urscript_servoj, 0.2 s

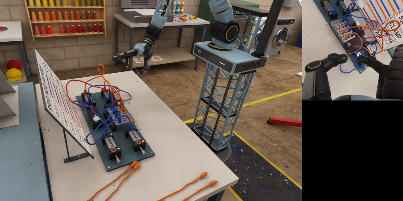R joints 3 30 -20 136 -61 -44 81, 658 -76 221, 64 28 -71, 70 -59 39, 27, tips 0 -26 158, 30 120 161, 0 24 160, -30 125 157. Torso joints 639. Base. Camera 1156 931 746, -46 -71 -54, -87 49 8
servoj([0.0520, 0.5308, -0.3492, 2.3824, -1.0659, -0.7677, 1.4077])
rq_move(210)
set_thumb([0.000, -0.026, 0.158])
set_index([0.030, 0.120, 0.161])
set_middle([0.000, 0.024, 0.160])
set_ring([-0.030, 0.125, 0.157])
set_torso([0.639])
set_base([0.000, 0.000, 0.0000])

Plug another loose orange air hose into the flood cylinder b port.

servoj([-0.0528, 0.4577, -0.2553, 2.4045, -0.9878, -0.5324, 1.3447])
set_index([0.030, 0.124, 0.157])
set_ring([-0.030, 0.125, 0.156])
set_base([0.000, 0.000, 0.0001])
